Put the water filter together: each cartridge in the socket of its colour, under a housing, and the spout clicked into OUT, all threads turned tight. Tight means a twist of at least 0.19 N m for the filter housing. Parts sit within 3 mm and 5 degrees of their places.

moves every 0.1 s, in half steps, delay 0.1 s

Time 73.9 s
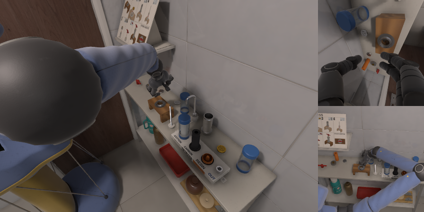C540 R490629442506580560421540454050t500463677i515535678m485535678e464522290

R476522582511428433500
R475520580511430433500
R474520577512432432500
R476518573512436432500
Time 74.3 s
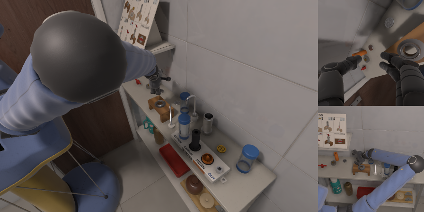C540 R486634461507572569483569430050t500463677i515535678m485536678e470520305

R477518572510440431500
R478518570510442428500
R479516568511444426500
R481516565512446427500
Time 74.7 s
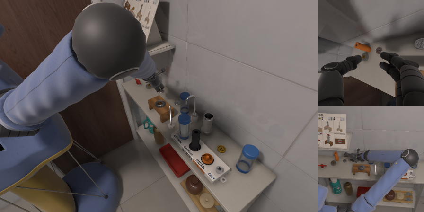C540 R481638477508563577550564442050t500463677i515535678m485536678e476520321

R482518567511450426500
R482518570511454426500
R483524577509460434500
R487528577507468445500
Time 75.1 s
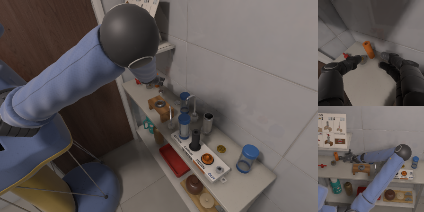C540 R478642492509553585593526474050t500463677i515535678m485536678e482524337

R492518553506480464500e520532554
hold
R498496499
hold
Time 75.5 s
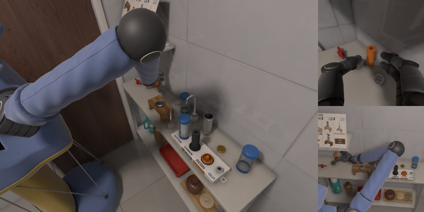C540 R477646503509547588599499490050t500463677i515535678m485536678e485528349

hold
hold
R499500502
hold
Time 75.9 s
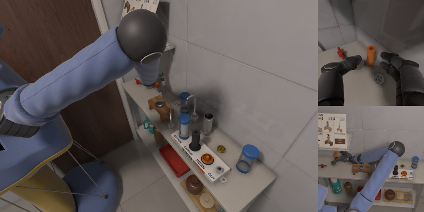C540 R476646503509547588599500490050t500463677i515535678m485536678e485528349

hold
R497498501
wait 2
R500510525
R501524548
